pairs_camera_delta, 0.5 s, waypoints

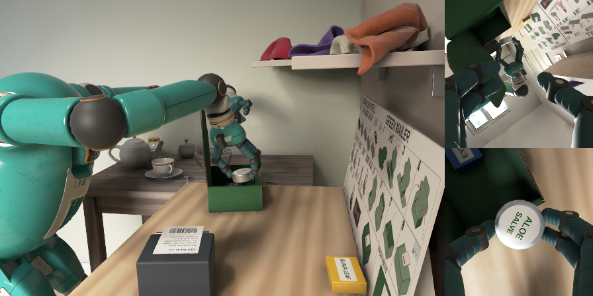R 47 61 997, 32 83 46, 88 -8 -46, 46, tips 0 -32 145, 12 32 147, -12 31 147. L 55 -104 1328, 15 45 -88, 79 -59 -17, 40, tips 0 29 145, 12 -28 147, -12 -27 147. Base. Camera 1192, -4 -98 -21

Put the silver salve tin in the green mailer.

R: position x=-12 y=+33 z=+84 rotation rx=-4.9 ry=-26.5 rz=+3.7 grip=-14 thumb thumb_x=+0 thumb_y=+9 thumb_z=-2 index index_x=+0 index_y=-9 index_z=-1 middle middle_x=+0 middle_y=-7 middle_z=-1 | L: position x=+0 y=+0 z=+0 grip=+1 thumb thumb_x=+0 thumb_y=+0 thumb_z=+0 index index_x=+0 index_y=+0 index_z=+0 middle middle_x=+0 middle_y=+0 middle_z=+0 | base forward=+0 left=+0 turn_left=+0.0
